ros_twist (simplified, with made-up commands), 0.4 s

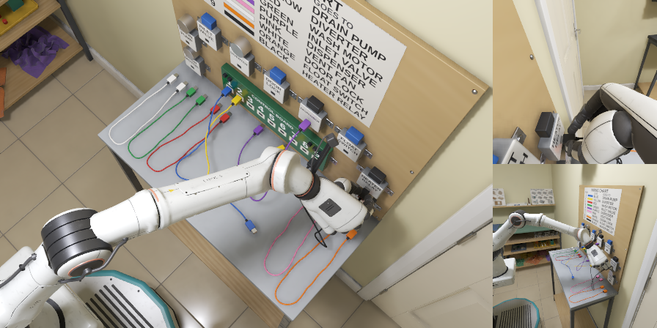R 834 -372 198, 64 -3 -77, -20 -97 -12, 1, tips 17 51 176, 25 82 179, 9 64 89, -14 61 79, -31 60 72. Base. Camera 362 -459 1368, 27 27 -92, 69 -72 -1

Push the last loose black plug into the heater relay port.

twist: {linear: {x: 0.015, y: 0.006, z: -0.001}, angular: {x: 0.05, y: 0.01, z: -0.08}}
gripper: {position: 0.000}
thumb: {thumb_x: -0.001, thumb_y: 0.000, thumb_z: 0.001}
index: {index_x: 0.000, index_y: 0.000, index_z: 0.000}
middle: {middle_x: 0.000, middle_y: 0.000, middle_z: 0.000}
ring: {ring_x: 0.000, ring_y: 0.000, ring_z: 0.000}
little: {little_x: 0.000, little_y: 0.000, little_z: 0.000}
cmd_vel: {linear: {x: 0.000, y: 0.000}, angular: {z: 0.000}}
